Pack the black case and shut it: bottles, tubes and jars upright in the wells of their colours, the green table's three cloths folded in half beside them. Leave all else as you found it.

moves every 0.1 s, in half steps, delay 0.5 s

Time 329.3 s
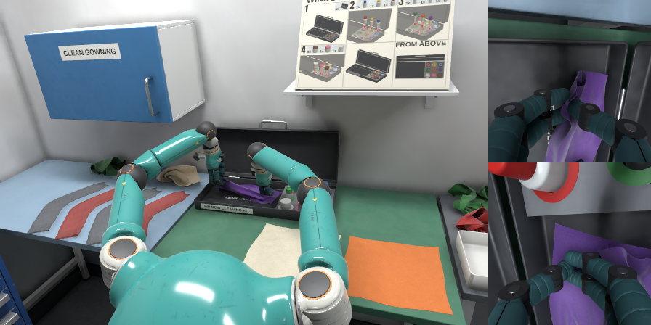C524 R510669551515588544470547417000t500496644i512503646m488502646e537623460 L464656557509597524533474591000t500505642i512492645m488493645e402619497

L501500503
hold
hold
hold
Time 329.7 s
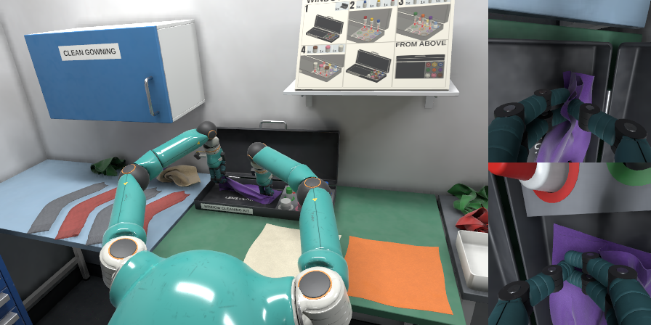C524 R510669551515588544470547417000t500496644i512503646m488502646e537623460 L465656561510595528532470590000t500505642i512492645m488493645e404620497

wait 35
L501498503503500499500
L502496505
L502494510505500498500
L505492515508500497500e497490497
L505494519510500498500e499492497
L507498520510500498500
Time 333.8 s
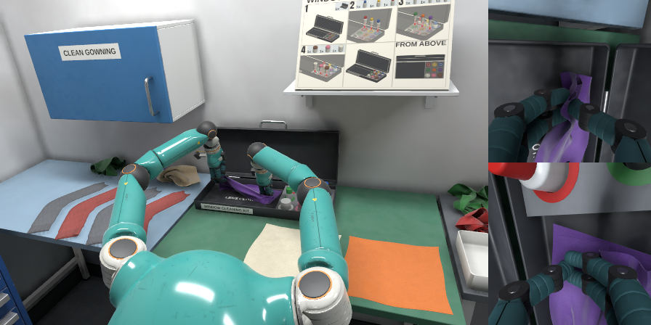C524 R510669551515588544470547417000t500496644i512503646m488502646e537623460 L465656561510595529532470590000t500505642i512492645m488493645e404620497

L506506518510500496500
L502510516509500495500
L499514508505500498500
L499518502504500500500
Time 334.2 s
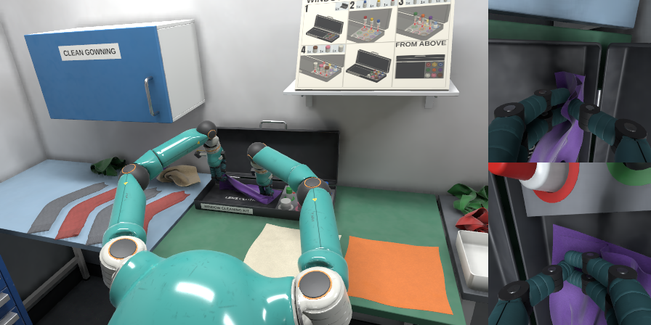C524 R510669551515588544470547417000t500496644i512503646m488502646e537623460 L466655563512594533532465588000t500505642i512492645m488493645e404619497

L497522497
L495520491498500499500
L494518489496500500500
L494516489
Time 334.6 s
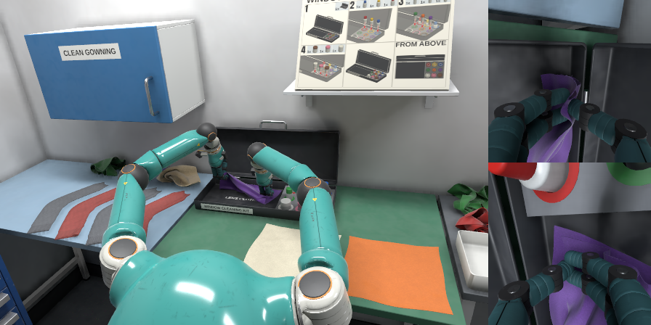C524 R510669551515588544470547417000t500496644i512503646m488502646e537623460 L467655567514591539531458586000t500505642i512492645m488493645e403620497

L494516489495500502500
L493516486495500502500
L493514486492500503500
L493512486492500503500
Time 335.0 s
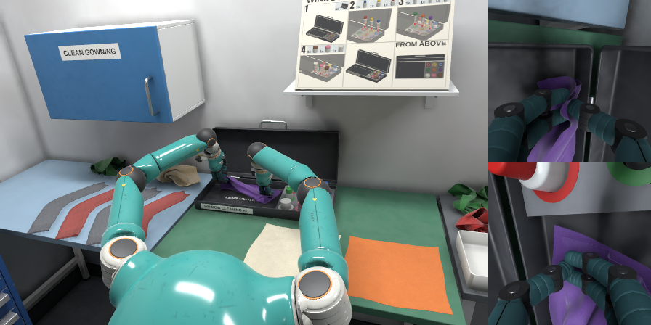C524 R510670551515588544470547417000t500496644i512503646m488502646e537623460 L466659567514590541530457585000t500505642i512492645m488493645e401622497

L494508489495500502500
L496508490495500502500
L496506494
L497504497
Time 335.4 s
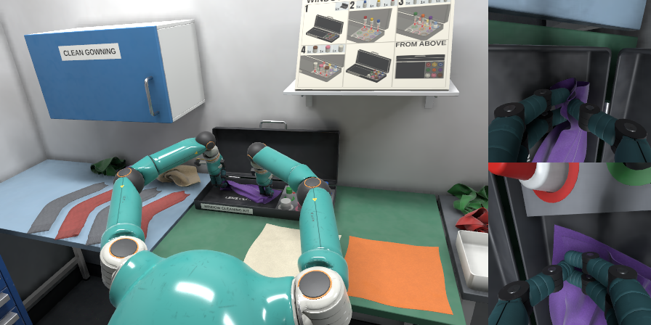C524 R510670551515588544470547417000t500496644i512503646m488502646e537623460 L465663564513592538531460586000t500505642i512492645m488494645e399623497

hold
hold
hold
hold
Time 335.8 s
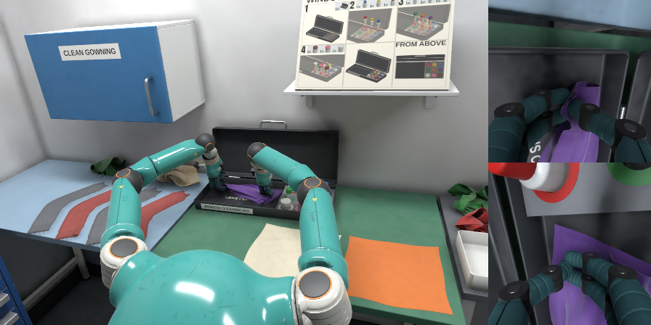C524 R510669551515588544470547417000t500496644i512503646m488502646e537623460 L463665561511594533532465588000t500505642i512492645m488494645e398623497

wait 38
L501500498
R500500496 L500500496 B502500500
R496500490 L496500490 B505500500
R495502485 L494502484 B509500500
R495502481 L493502482498500499500 B511500500
R492502477 L492500479 B512500500
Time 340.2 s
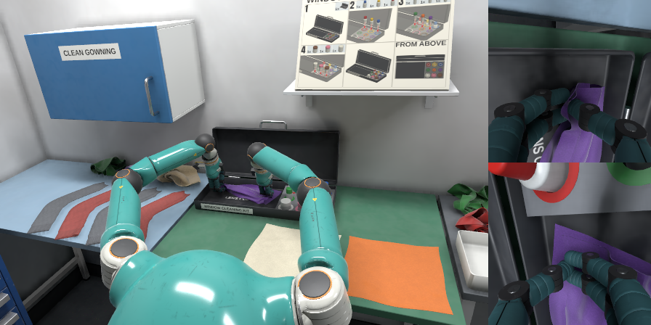C524 R510669551515588544470547417000t500496644i512503646m488502646e537623460 L463665561511594533532466588000t500505642i512492645m488494645e398623497

R490500476 L491500475 B513500500
R490500476 L492500473 B514500500
R492500477 L492500477 B513500500
R493500480 L492500479 B512500500
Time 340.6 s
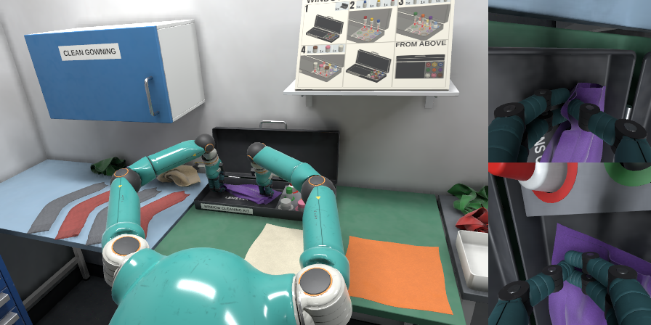C524 R510669551516588544471547417000t500496644i512503646m488502646e540623461 L463665561511594533532465588000t500505642i512492645m488494645e396623498

R493500482e509490495 L493500482 B510500501
R495500487 L497500488 B507500501
R497500492 L497500492
hold
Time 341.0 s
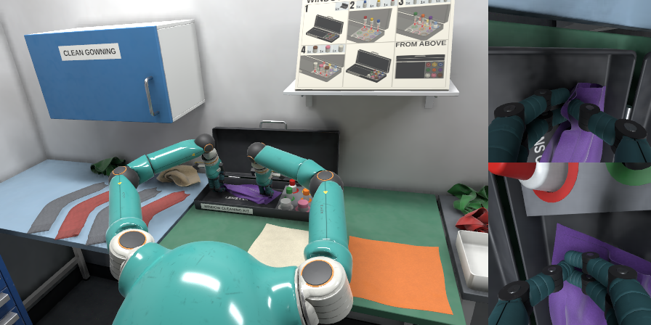C524 R510670551515588544470547417000t500496644i512503646m488502646e547622465 L463665561512594532532466588000t500505642i512492645m488494645e393623502

hold
hold
hold
R500500500
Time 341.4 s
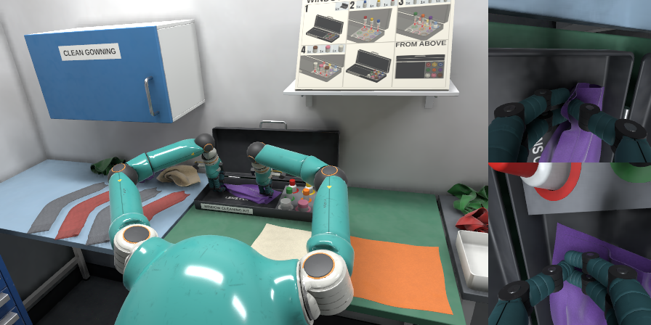C524 R510670551515588544470547417000t500496644i512503646m488502646e551620469 L463666561511594532531466589000t500505642i512492645m488494645e392622505

hold
hold
hold
hold
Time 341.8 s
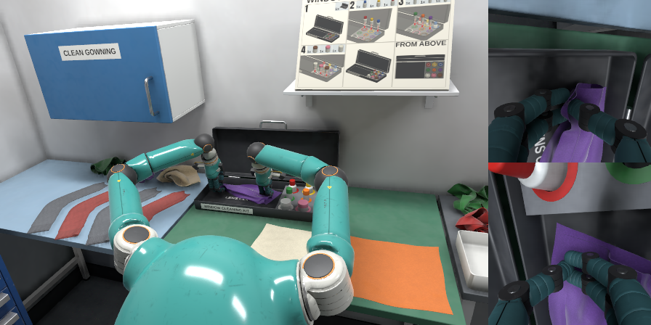C524 R509670551515588544471547417000t500496644i512503646m488502646e551620469 L462665561512594532531466589000t500505642i512492645m488494645e391622505

hold
L501498503
L502494505497500501500
L505490509
L506486511496500500500
L507484514495500502500
L507482514494500504500
L506482516490500504500
L506482516487500505500
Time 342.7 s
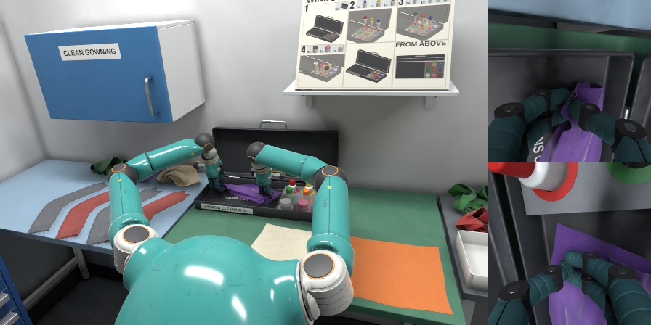C524 R509669551515588544471547417000t500496644i512503646m488502646e551620469 L463665561511594531531467589000t500505642i512492645m488494645e392622505

L505482513484500506500
L506484511484500506500
L504488510483500508500
L502496505481500509500
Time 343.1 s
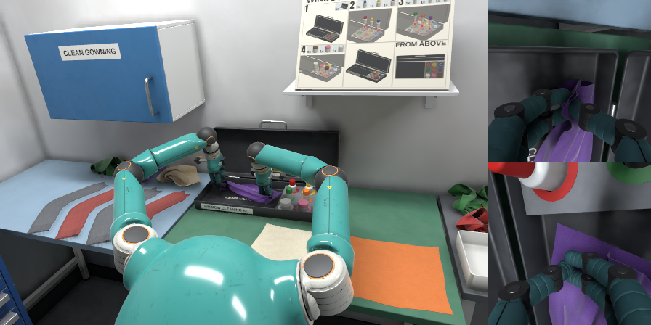C524 R509669551515588544471547417000t500496644i512503646m488502646e551620469 L464661564510596528532471590000t500505642i512492645m488494645e397621506

L500500500479500508500
L496504498480498507500
L497508497482498507500
L498512495481500509500
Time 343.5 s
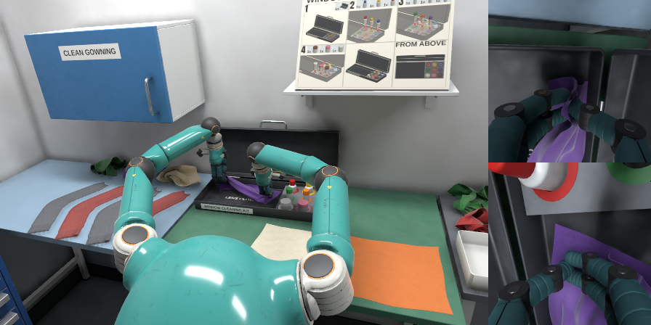C524 R509669551515588544471547417000t500496644i512503646m488502646e551620469 L465658566506599516533483593000t500505642i512492645m488493645e408619508

L498514495483500508500
L497512497489500506500
L497508497492500503500
L499506497
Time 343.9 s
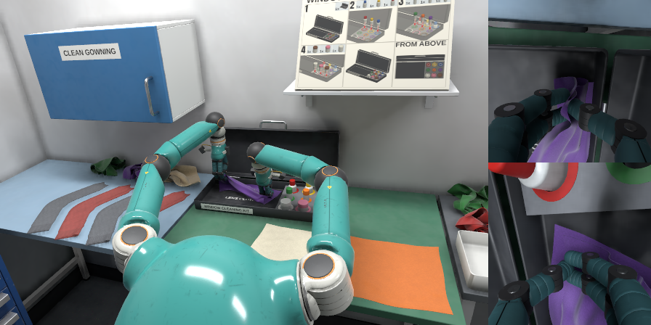C524 R509669551515588544471547417000t500496644i512503646m488502646e551620469 L465657566500600500533500594000t500505642i512492645m488494645e420618509

L498504499497500501500
hold
hold
hold
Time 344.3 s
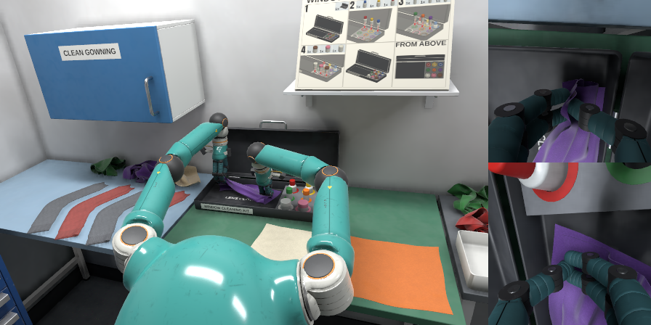C524 R509669551515588544471547417000t500496644i512503646m488502646e551620469 L464660565495599488533513594000t500505642i512492645m488494645e431619509

hold
hold
hold
hold
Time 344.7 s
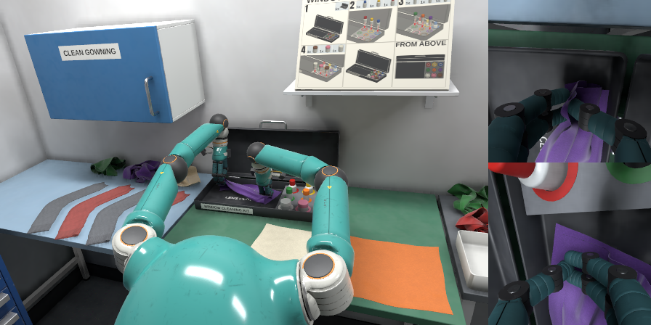C524 R509669551515588544471547417000t500496644i512503646m488502646e551620469 L464661564495599485533516593000t500505642i512492645m488494645e433620509

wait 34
L499500497
L499500493503500499500
L495502485503500497500
L492502477503500497500
L493502475505500498500
L493502475505500498500
L492504477505500498500
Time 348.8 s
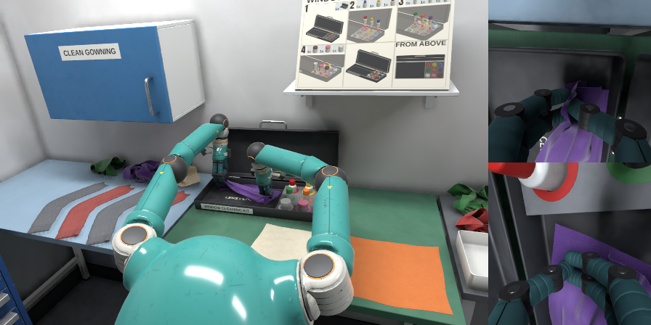C524 R509669551515588544471547417000t500496644i512503646m488502646e551620469 L464661564495599485533516593000t500505642i512492645m488494645e430620509

L492506477506502496500
L492508477506502496500
L494508478505502498500
L494508478505502498500
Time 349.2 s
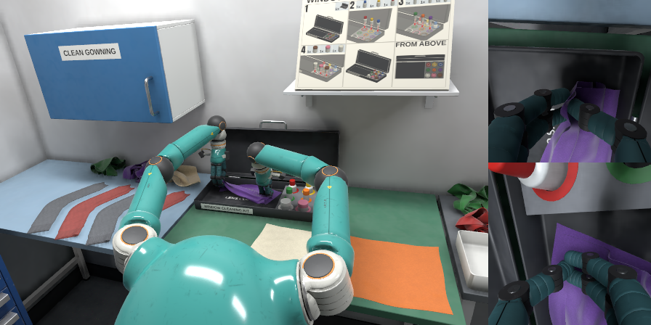C524 R509669551515588544471547417000t500496644i512503646m488502646e551620469 L463661560496599489533512594000t500505642i512492645m488494645e419620510

L492510479506504496500
L492512479506504496500
L494510478505502498500
L494510478505502498500
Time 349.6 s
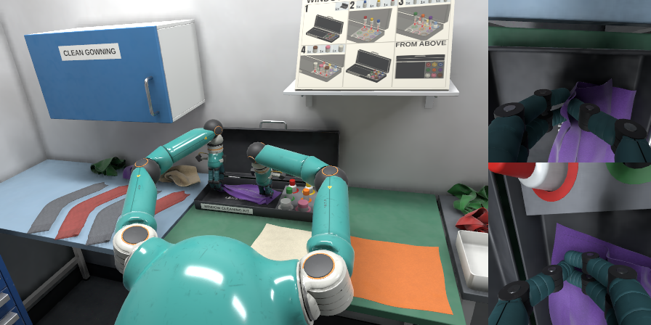C524 R509669551515588544471547417000t500496644i512503646m488502646e551620469 L461663555498600495534506594000t500505642i512492645m488494645e407621509

L493510480505502498500
L492508483503502497500
L495506487
L498506490503502499500
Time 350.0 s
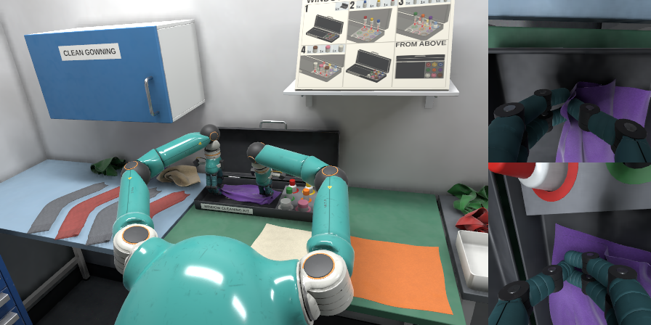C524 R509669551515588544471547417000t500496644i512503646m488502646e551620469 L460665551500600499536501593000t500505642i512492645m488494645e401622508

L498504495m500512494
Lt500491496i500509496m500508496
Lt500503501i500499500m500499500
Lt500510503i500494501m500492501
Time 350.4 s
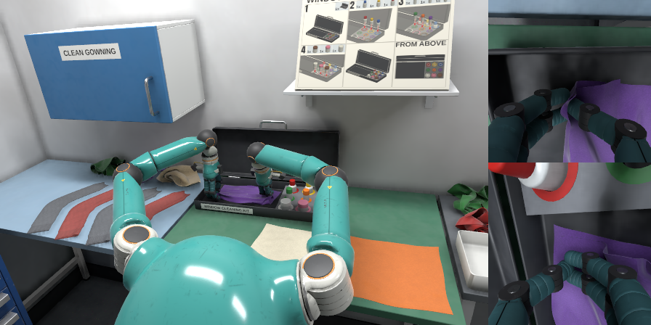C524 R509669551515588544471547417000t500496644i512503646m488502646e551620469 L458667546501600504538496593000t500505642i512492645m488494645e395623506

L501500498t500511503i500492501m500491501
Lt500509503
Lt500506501i500495501m500495501
L498500499t500503500
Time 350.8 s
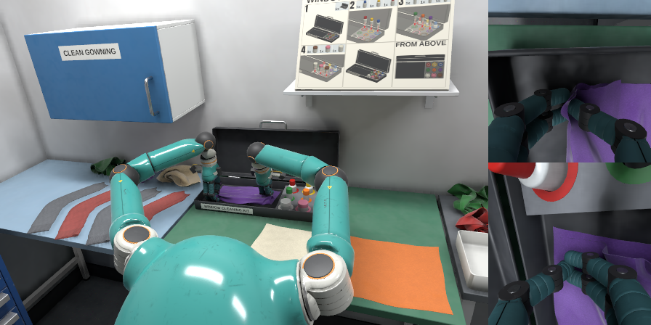C524 R509669551515588544471547417000t500496644i512503646m488502646e551620469 L458668545502600505538495592000t500506642i512492645m488493645e393623505

L498498499t500503500i500497501m500496501
L500494500i500497500m500497500
L502488501t500504500i500496500m500496500
L502480505i500496500m500497500
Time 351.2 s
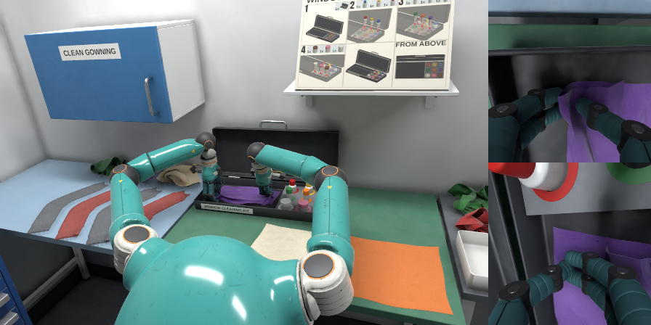C524 R509669551515588544471547417000t500496644i512503646m488502646e551620469 L458668545502600505538495592015t500517646i512484646m488485646e393623505

L503476508t500504500m500497500
L505474513t500504500i500496500m500496500
L507474520m500496500
L508480527497498501500t500504500i500495500m500495500
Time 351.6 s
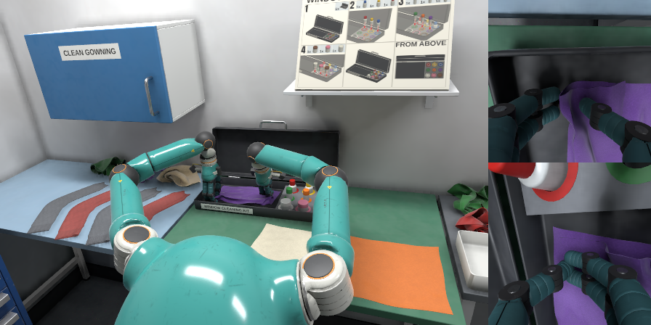C524 R509669551515588544471547417000t500496644i512503646m488502646e551620469 L458667545502600505538495592020t500519646i512482647m488481647e393623505

L513490531494496504500
L513498531492494503500t500504500i500496500m500496500
L510502528492496503500m500498500
hold
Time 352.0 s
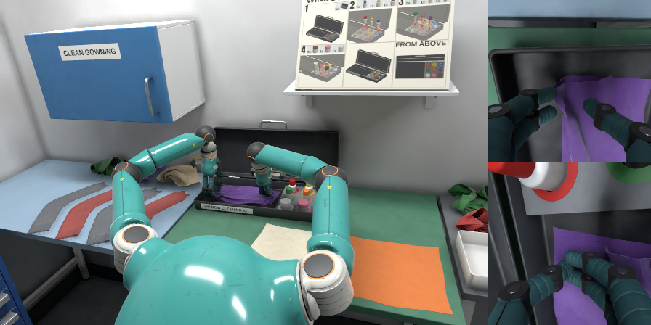C524 R509669551515588544471547417000t500496644i512503646m488502646e551620469 L459661547502600505539495592029t500524646i512477647m488477647e395621506

L500502504
hold
hold
hold
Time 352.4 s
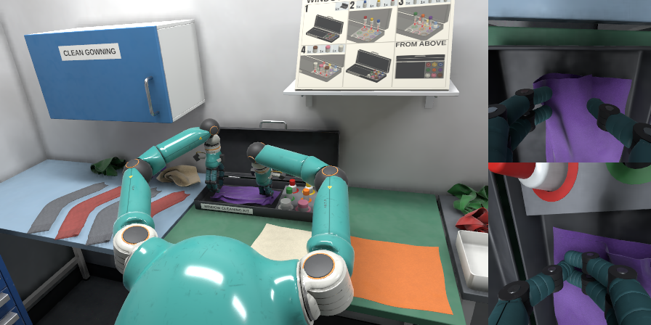C524 R509669551515588544471547417000t500496644i512503646m488502646e551620469 L461659554500600498536502593039t500529646i512472647m488472647e406620508

hold
hold
hold
hold
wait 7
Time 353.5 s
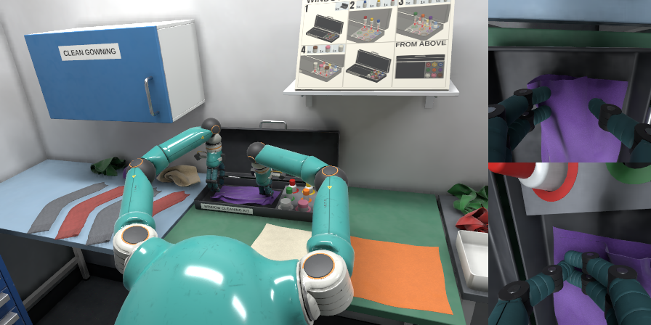C524 R509669551515588544471547417000t500496644i512503646m488502646e551620469 L461660555499600498535502593040t500529646i512472647m488472647e406620508

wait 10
L502502501
L504506502500498500500m500499500
L505512504
L506516507t500501500i500499500
L506518507497498501500
L506518507
L505520504
L504520502
L502516501
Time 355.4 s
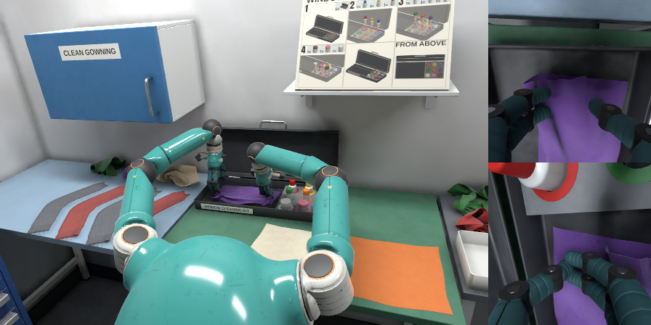C524 R509669551515588544471547417000t500496644i512503646m488502646e551620469 L462661555499600498535502594040t500529646i512472647m488472647e407621509

L500512500
L500508500
L499506502
hold
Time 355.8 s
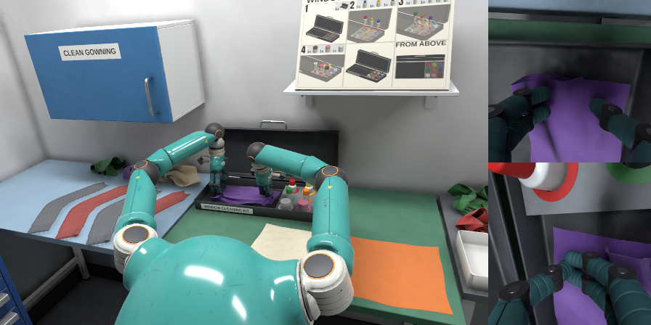C524 R509669551515588544471547417000t500496644i512503646m488502646e551620469 L463666556499600497534503594041t500530646i512471647m488472647e409623509

hold
hold
hold
hold
hold
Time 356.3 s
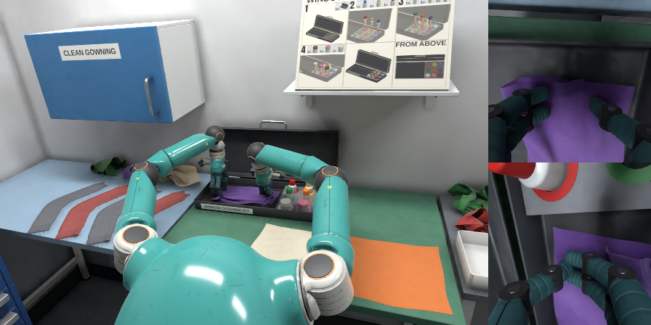C524 R509669551515588544471547417000t500496644i512503646m488502646e551620469 L463668556499600497534503594041t500530645i512471647m488471647e408624510

L499504497497498501500t500499500i500502500m500502500
Lt500496499i500503499m500504499
L497504497497500501500t500489497i500509498m500509498
L498504495t500481494i500514496m500514496
L498504495t500480494i500516496m500516496
L497500497t500485495i500513497m500513496
L499498497t500492498m500509498
L500500496t500498501i500504500m500504500
L500500496t500503503i500500502m500500502
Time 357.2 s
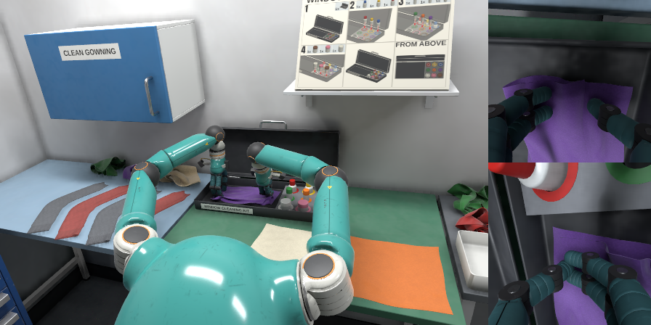C524 R509669551515588544471547417000t500496644i512503646m488502646e551620469 L463668556499600496533504594034t500526644i512474646m488475646e409624510

L498500495t500504503i500499502m500498502
L498500495t500504503i500498502m500498502
L498500495e494494500
Le494494500
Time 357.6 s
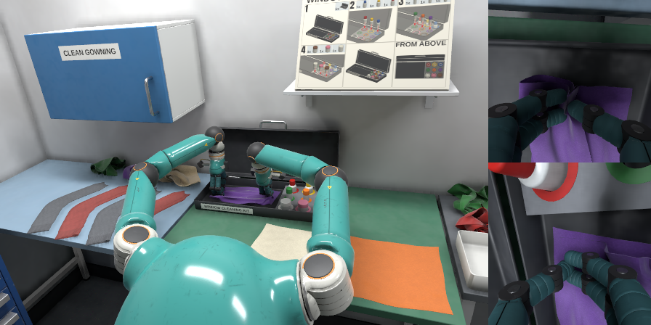C524 R509669551515588544471547417000t500496644i512503646m488502646e551620469 L463668555498600496533504594000t500506638i512490642m488491642e408624509

L499500497t500501501
L499502497t500502501i500499501m500499501
Li500498501
Lt500502501m500499501
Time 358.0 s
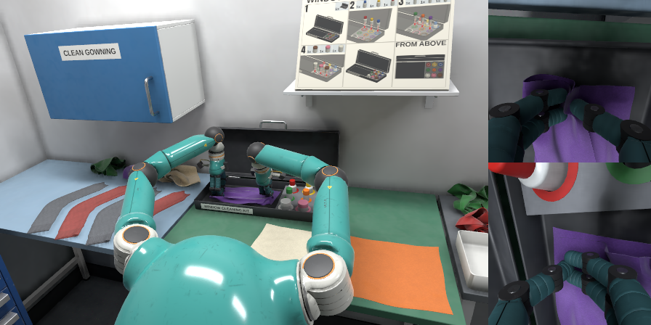C524 R509669551515588544471547417000t500496644i512503646m488502646e551620469 L462668554498600496533504594003t500510642i512489644m488490644e406624509

Lt500502502i500498501m500499501
Lt500502501
Lt500502501
hold
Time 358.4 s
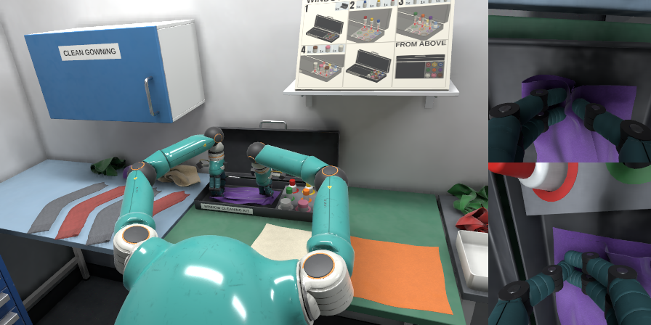C524 R509669551515588544471547417000t500496644i512503646m488502646e551620469 L462668553499600496533504594005t500511643i512489645m488489645e406623509

hold
hold
hold
hold
Lt500502501
hold
hold
Lm500499500
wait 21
L498502499510500496500
L499500497518500493500
L498498495521500492500
L500498496521500492500
L501498498513500495500
L501500498
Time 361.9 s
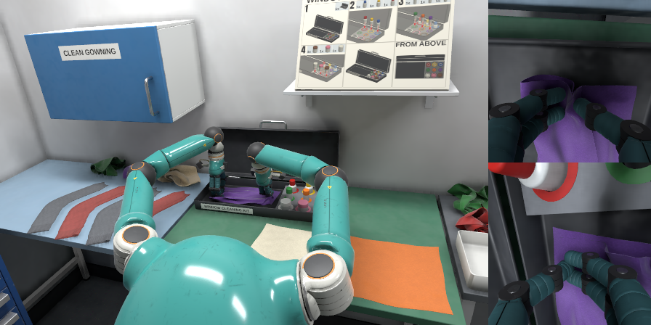C524 R509669551515588544471547417000t500496644i512503646m488502646e551620469 L462668553500600499533501594008t500513645i512487646m488488646e404623509

hold
hold
hold
hold
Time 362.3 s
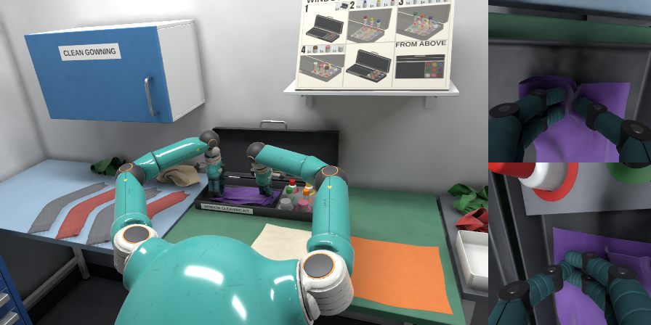C524 R509669551515588544471547417000t500496644i512503646m488502646e551620469 L462667553505599513533487593009t500514645i512487646m488488646e397623507

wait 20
L501500503503500499500
L500500504t500502501i500497501m500497501
L500500506500500500500t500506501i500494501m500494501
L501500507497500501500t500505500
L504500506497500503500t500507500i500491500m500492500
L504502506495500502500t500502500i500494501m500495500
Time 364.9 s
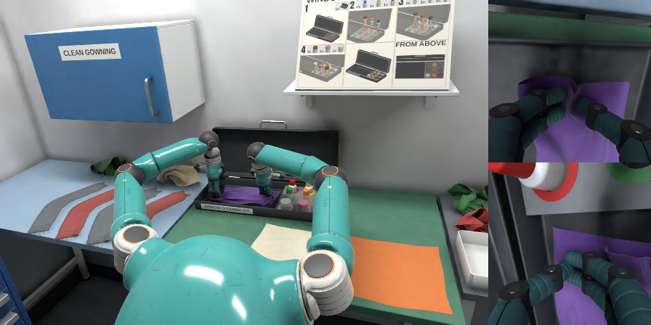C524 R509669551515588544471547417000t500496644i512503646m488502646e551620469 L462667553505599513533486593009t500514645i512487646m488488646e396623507

L502502505t500506500i500489500m500490500
L501502507497500501500t500504500m500492500
L501502507495500502500t500507500i500488500m500489500
L502502505t500504500
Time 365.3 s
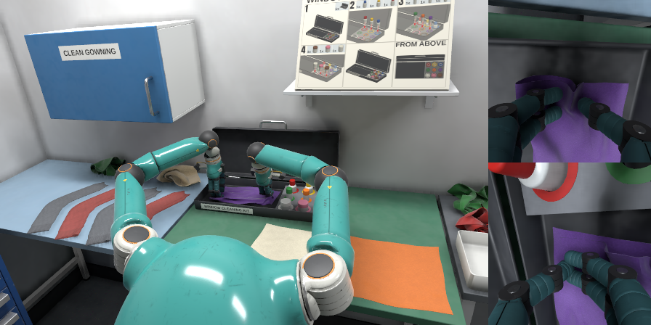C524 R509669551515588544471547417000t500496644i512503646m488502646e551620469 L462667554505599513533486593017t500519646i512484646m488484647e397623507

L502502505497500501500t500505500i500490501m500490500
L502502505497500501500t500505500i500491501m500491500
L502502505497502501500
hold
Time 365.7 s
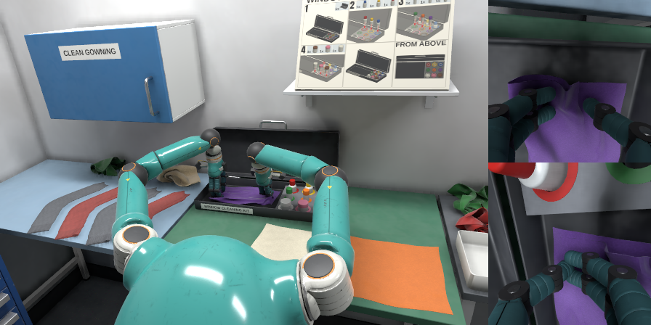C524 R509669551515588544471547417000t500496644i512503646m488502646e551620469 L463667555504599510533489594031t500524646i512476646m488476646e400623508

L502504501500500500500i500497500m500502500
L500502500m500505500
Li500499501m500506501
Li500500501m500505501
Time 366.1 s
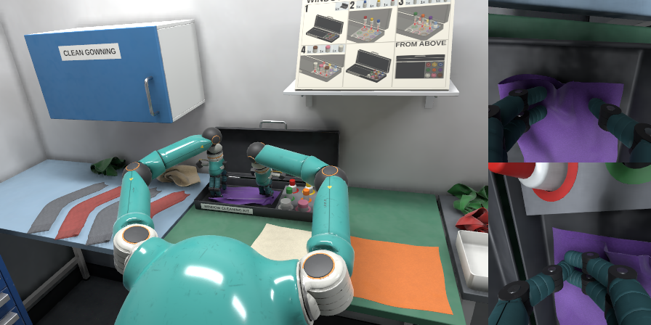C524 R509669551515588544471547417000t500496644i512503646m488502646e551620469 L463667556503600507533492594046t500530646i512467646m488466646e403623508

Li500501501m500503500
Li500502501
hold
Li500503501
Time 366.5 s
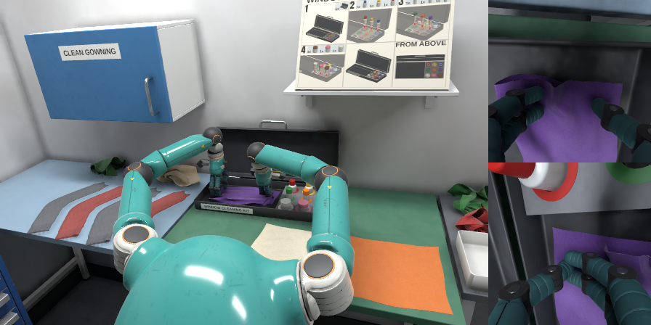C524 R509669551515588544471547417000t500496644i512503646m488502646e551620469 L463667557502600506533493594050t500532646i512464646m488465646e404623509

Li500503500m500499500
Li500503500
hold
Li500502500
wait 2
Li500501500
hold
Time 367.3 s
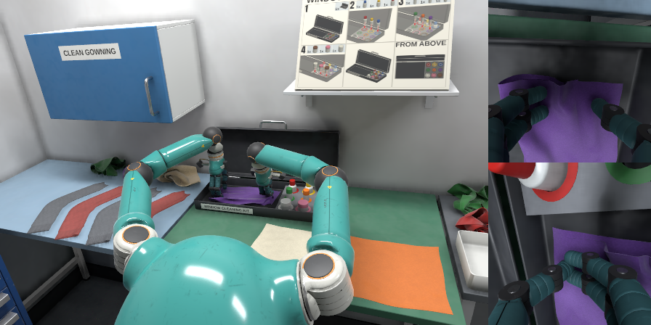C524 R509669551515588544471547417000t500496644i512503646m488502646e551620469 L463667557502600506533493594046t500532646i512468647m488469647e403623509

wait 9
Li500499500
L500504500495500502500t500502500i500497500m500498500
L499506497490500504500
L500506500488500503500i500496501
L500506500490500502500m500498500
L500506500495500502500i500496501
L500504500t500499499i500499500m500500501
L499504497t500495499i500504500m500504500
